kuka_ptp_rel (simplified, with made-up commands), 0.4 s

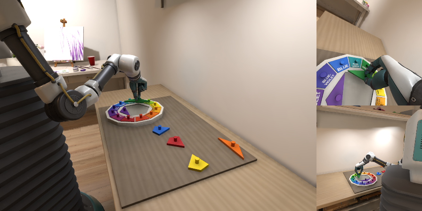R joints 7 18 108 28 -74 -13, 477 -276 76, 4 1 -100, 94 33 4, 6, tips 15 34 125, 24 55 126, 7 55 125, -10 40 64, -21 39 58. Torso joints 357. Base. Camera -254 -800 407, 81 44 -39, 47 -88 -3

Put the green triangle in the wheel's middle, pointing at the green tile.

PTP_REL {A1 -0.42, A2 -0.48, A3 -1.54, A4 0.03, A5 1.50, A6 -1.24}
GRIP(0.0)
